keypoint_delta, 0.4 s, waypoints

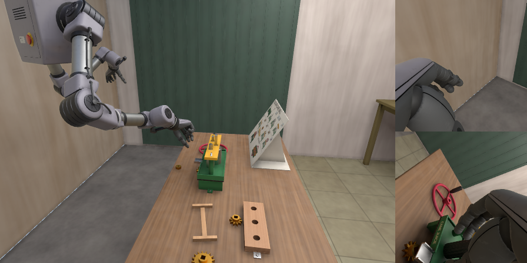R -46 446 1018, 47 88 3, 20 -14 97, 38, tips 15 20 124, 23 73 126, 5 74 126, -11 40 66, -27 38 60. L -543 257 1656, 23 86 45, 81 9 -58, 96, tips 15 12 123, 26 -105 124, 5 -106 125, -16 -106 122, -40 -102 103. Base. Camera 1429, 0 36 93, 100 0 0

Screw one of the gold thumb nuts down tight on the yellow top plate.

R446562480500481445549474432t500500500i500500500m500499500r500499500l500500501 L500500500 B500500500
